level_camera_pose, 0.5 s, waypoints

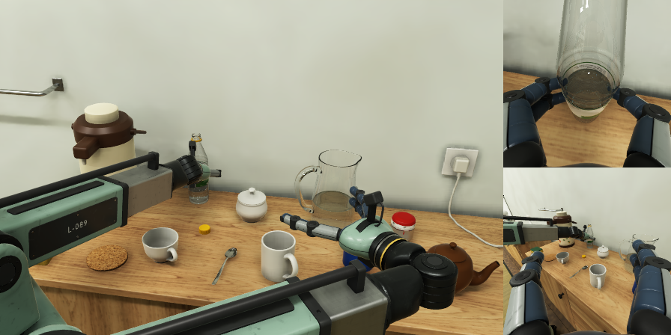R 137 471 753, -49 7 87, 87 -2 50, 126, tips 0 -75 146, 12 74 147, -12 74 147. L -144 690 1282, 1 50 87, 100 0 -1, 52, tips 0 36 139, 12 -34 137, -12 -33 135. Camera 779, 1 46 89, 100 -2 0
R534618438451507587587498550126t500500500i500500500m500500500 L464673570501550587600500499052t500500500i500500500m500500500

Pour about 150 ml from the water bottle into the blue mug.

L464671570501550587600500499037t500474488i500519493m500518495
